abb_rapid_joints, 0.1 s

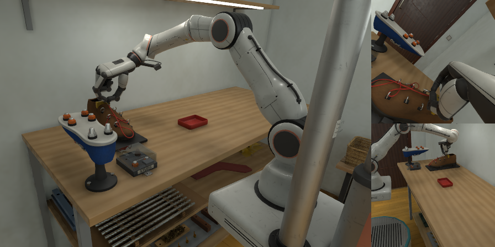R joints -8 39 68 33 85 -134, 710 290 135, 12 30 -95, -10 95 29, 0, tips 24 56 154, 27 75 157, 9 63 91, -14 59 82, -31 59 74. Torso joints 390. Base. Camera -253 597 445, 75 -55 -37, -58 -82 4
MoveAbsJ [-7.6,38.9,68.0,32.5,85.5,-133.7], vmax, fine, tool0;
g_MoveTo 0.0;
Set_thumb [24.2,55.5,154.4];
Set_index [26.6,74.6,157.0];
Set_middle [9.5,63.2,91.4];
Set_ring [-14.1,59.4,81.7];
Set_little [-31.0,59.0,74.4];
Set_torso [389.6];
Set_base [0.0,0.0,0.0];

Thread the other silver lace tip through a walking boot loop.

MoveAbsJ [-7.1,40.8,65.8,33.5,85.9,-134.8], vmax, fine, tool0;
Set_thumb [24.5,59.5,152.5];
Set_index [27.3,70.4,154.7];
Set_middle [9.4,63.0,92.1];
Set_ring [-14.2,59.7,81.4];
Set_little [-30.2,58.3,74.6];
Set_base [0.0,0.2,0.0];
